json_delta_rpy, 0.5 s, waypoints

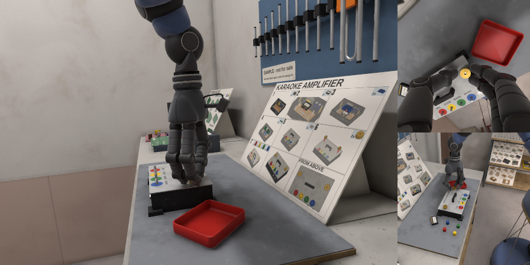R 637 -149 85, 0 1 -100, -79 -61 -1, 23, tips 0 -23 176, 15 23 178, -15 22 178. Base. Camera 419 -614 252, 45 88 -16, 88 -46 -7

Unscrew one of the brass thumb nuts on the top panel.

{"arm": {"position": {"x": 0.3, "y": -3.0, "z": 0.2}, "rotation": {"roll": 0.1, "pitch": 0.2, "yaw": -54.0}, "thumb": {"thumb_x": 0.0, "thumb_y": 0.7, "thumb_z": -0.1}, "index": {"index_x": 0.0, "index_y": -0.5, "index_z": -0.1}, "middle": {"middle_x": 0.0, "middle_y": 0.1, "middle_z": -0.1}}}
